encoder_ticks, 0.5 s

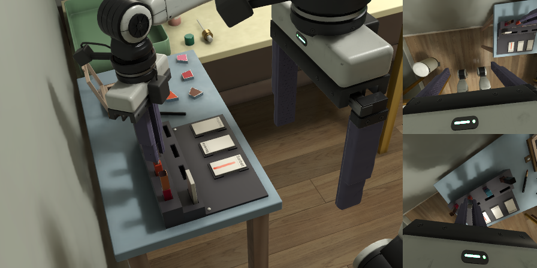R joints 83 41 -79 67 85 -92 -113, 576 -312 103, 0 4 -100, -67 -74 -3, 13. L joints 118 6 -91 75 -64 98 -109, 440 -18 311, 0 0 -100, 0 -100 0, 128. Torso joints 258. Base. Camera 652 300 691, -19 -71 -68, -94 34 -9
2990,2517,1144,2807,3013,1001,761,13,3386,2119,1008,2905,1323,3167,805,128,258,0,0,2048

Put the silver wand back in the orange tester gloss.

2986,2503,1142,2810,2990,994,283,8,3385,2119,1008,2905,1323,3166,805,128,258,0,0,2048
